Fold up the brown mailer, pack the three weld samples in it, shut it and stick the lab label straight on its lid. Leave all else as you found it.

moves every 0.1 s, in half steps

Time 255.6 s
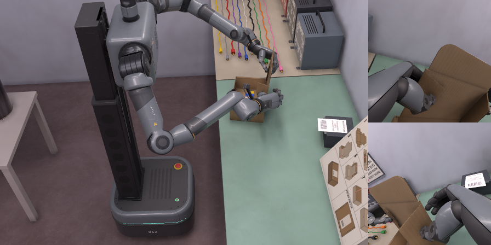C544 R564799600506543590600500493034t515521623i526571625m506572625r485571621e452789527 L570800641493542409400500507002t516461622i524442624m506442624r486442622e477760736

R508500523t502506499i500498499m500499499r500496500
R507500519i500501499
R509500515t502511499i500499499m500500499r500496500 Lt507469484i498522490m500510495
R508502513t502510499
R508502511t501510499i500496500
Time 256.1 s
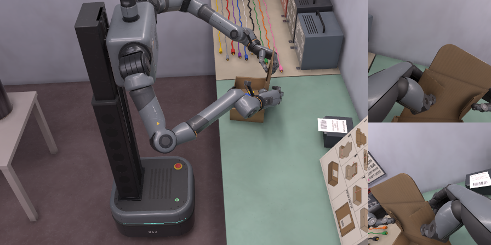C544 R566799605506542590600500493024t517526623i525565624m506567624r486564621e454790530 L570800641494542409400500507002t517461622i524442624m506442624r486442622e477760736

R508500509t501508499i500497500m500498500
R507498505t501509498i500497499m500498499r500499500
R509500505t501510498i500496499m500497500r500498500
R509500505t501511497i500496499
Rt501510498m500497500
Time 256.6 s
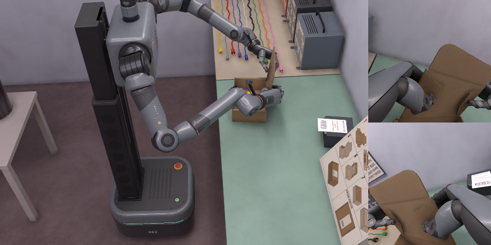C544 R567800607506542590600500493014t517532622i525561623m506564624r486561621e456791531 L571800642494542409400500507002t517461622i525442624m506442624r487443621e477760736

Rt501509497i500496499m500497499r500498500
Rt502509497m500497499
Rt502510497i500496499m500497499r500498500
Rt502511497
Rt502512497i500495499m500498500r500499500
Rt502514496i500494499m500498500r500498500 Li498523488r500505498
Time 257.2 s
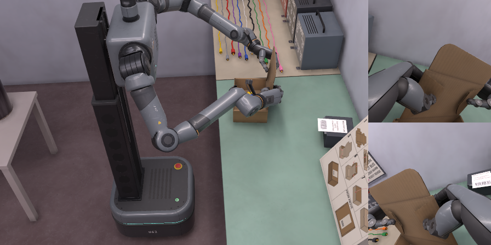C544 R567800607506542590600500493005t517537622i525558623m506559623r486558621e456791531 L571800642494542409400500507002t517461622i525442624m506442624r487443621e477760736

Rt502514495i499493498m500497500
Rt502516494i499491497m500497499r500498500
Rt502517493i499490496m500497499r500498500
Rt503518493i499489496m500497499
Rt503519493
Rt503520492i499488496m500497499r500499500 Lt504476489i499518492m500508496r500504499
Rt503522491i499487495m500496499 L498500498500502502500t501492497i499506498m500503499r500501500
Rt503523491i499486495r500499500 L498500500501502504500t500501500i500499500m500499500r500499500
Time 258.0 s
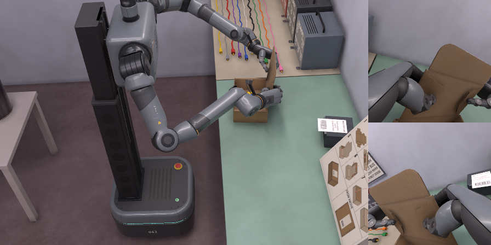C544 R567799607506542590600500493003t516537622i524557624m506556623r487555621e456791531 L571800642493542409400499507003t517461622i525441624m506442624r487443622e477760736

Rt504524490i499485494m500495498 L500500502501504506500t500501500i500499500m500499500
Rt504525489 L501500504501504506500t500502500i500499500m500498500r500498499
L501500506501504506500t500502500i500498500m500498500r500498499
R504500499500500500500t504526488i499483493 L499500508t500502500i500498500m500498500r500497499
Rt504527487m500494497 L500498510501502504500t500510500i501491499m500491499r499491499
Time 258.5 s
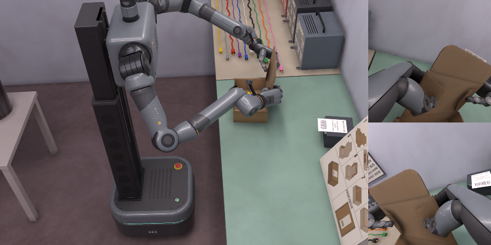C544 R568799607506542590600500493002t516538622i524557624m506556623r487555622e456791531 L571800643489542410401495510012t517466623i525437625m506438624r486439621e477761735

L500498512t500518500i502484499m500484499r499484499
Rt505530486i498480491m500493497r500498499 L500498512t500521500i502483499m500483499
L498500512t500518500i501492501m500492501r499491500
R500500502t505531485m500492497r500494497 L498500511t500512500i500500501m500499501r500498501
Rt505532484i498478490 L498500514i500501501m500501501r500498501
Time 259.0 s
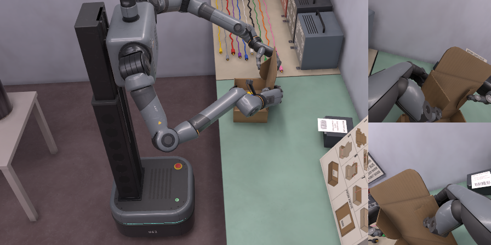C544 R568799606507542590600500493002t517538622i524557624m506556623r487554621e456791531 L570800646488542410401494510052t517490623i526421625m506422624r485423621e476761736

Rt505533483i498478489m500491496 L498498527t500497500
L500496538t500493501i500503500m500503500r500503500
Rt506534482i498478489r500496499 L508484545508500497500t500492501i500505500m500504500r500505500
L518466546515500495500t500494501m500504500
L527444540525502492500t500495500r500502500
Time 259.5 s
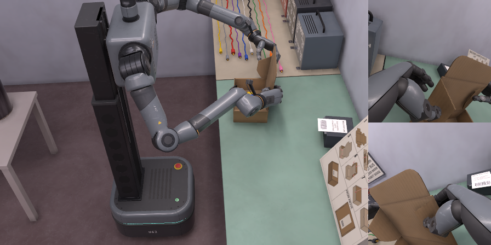C544 R568799606507542590600500493002t516538622i524557624m506556623r487554621e456791531 L572796656489547413401495510042t517484624i526426625m506426625r485426621e473758740

L536432531531502489500t500495500
L541428513535502490500t500495499i500503499m500502499
L544432497535502492500t500499500i500500499m500501500e542440487
L549438478537500494500t500499500i500499500m500499500e552450473
L551444463537500494500m500499500
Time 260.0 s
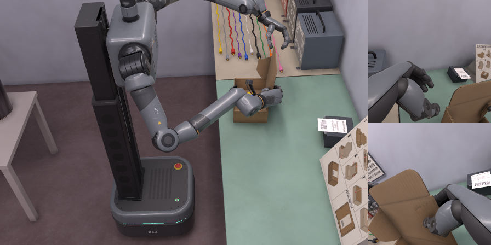C544 R568799607507542590600500493002t516538622i524557624m506556623r487554621e456791531 L583779658492573432401500511036t517480623i526427624m506427624r485427621e483742738

L543452452536498494500
L530464448535498492500
L513478447534498486500
L503490445534498482500
L494498442532498483500
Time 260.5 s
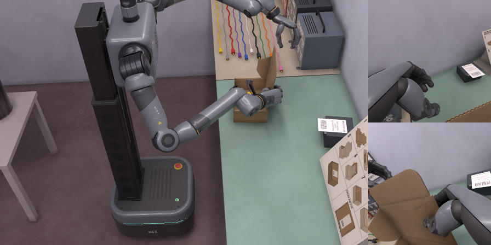C544 R568799607507542590600500493002t516538622i524557624m506556623r487554621e456791531 L590771646502591459401506510036t517479624i526426625m506427624r485427621e495737726

L492500439531498481500
L489502435531496481500
L486506431532496483500e535494445
L483510426534496486500
L481514426533496488500
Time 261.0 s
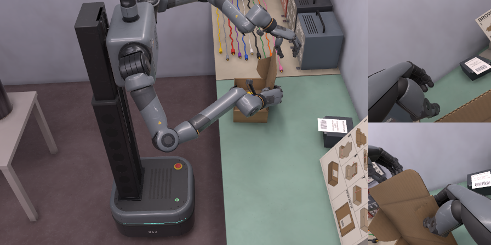C544 R568799607507542590600500493002t516538622i524557624m506556623r487554621e456791531 L587772629517598489402519510036t517479624i526426625m506427624r485427621e504736713

L485510450519496493500
Ri498477489
Lt500501500
hold
hold
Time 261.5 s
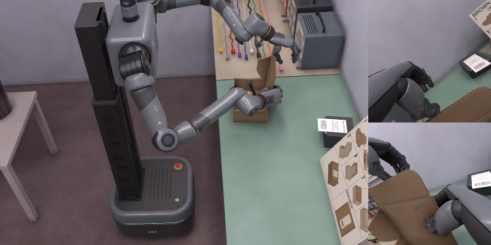C544 R568799607507542590600500493002t516538622i524557624m506556623r487554621e456791531 L585774622521598498403521510036t517479624i526426625m506427624r485427621e507736706

hold
R498500502501502504500 L484500503
R495500505501506508500 L468498505
R493500505500506502500 L464496506
R490500504499502494500 L468496505
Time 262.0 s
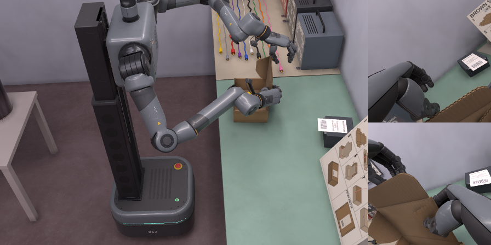C544 R567799607508542590599502490002t516537623i524555624m506556624r487555622e455792532 L580773623521598497403521510035t517479623i526426625m506427624r485427621e505737709

R488502504498500486500 L464498504501500496500e491496520
R484502503499500480500 L456498503501500492500e490498522
R480504503498500476500 L444500505498500490500t500503500e486504527
R478504504498502474500 L438504506498500488500e483508531
R478506504497502472500 L437510509500500488500t500504500
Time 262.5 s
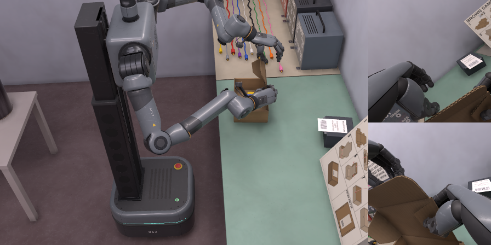C544 R562800607516542589598483490002t515537623i524555624m506556624r487555622e447794532 L568773625528596497405529510034t517477623i526426625m506427624r485427621e502737716

R480506503497500472500 L436514507500500488500t499505500
R484508503498500474500 L438524506498502488500t499506501
R486506500500500478500 L444530505498502488500
R492504499500500488500 L460532505499500496500t499507501
R502502500499502496500 L480530501501500506500t500507500
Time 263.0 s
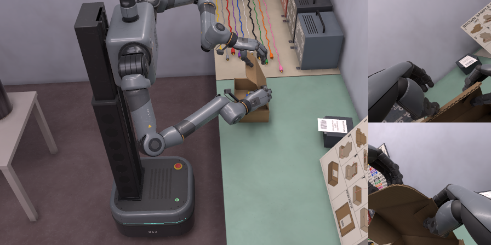C544 R557801608524539589593463491002t515536623i524554624m506556624r487556622e443793529 L553778626538592495408538510033t517476623i526426625m506427624r485427621e498743721

L492534501502500512500t499509500
Rt509536481i498481490 L498536500502500514500e502500498
R504494497502500500500 L502536502503500516500t499510501
R504492497 L504534501503500516500t499511501
Rt511537480i499484491r501490496 L504534501503500516500
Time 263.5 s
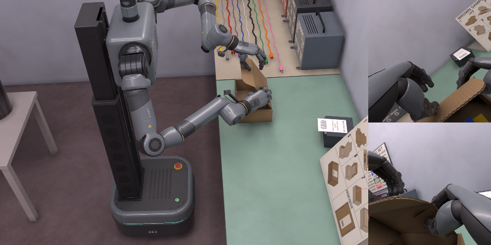C544 R557803608524540588592463491002t513535623i524551623m506556624r486559623e442793529 L552784626527596496404527510033t517476623i526426625m506427624r485427621e498743721

L506536501505500515500t499513502
Rt513538480i499486493m500492496 L508534501505500515500
Ri499488494m500493496 L508532501502500514500t498514502
Rt514540480i499490495 L507530503502500512500t498514501
L505530503502500512500t498514501
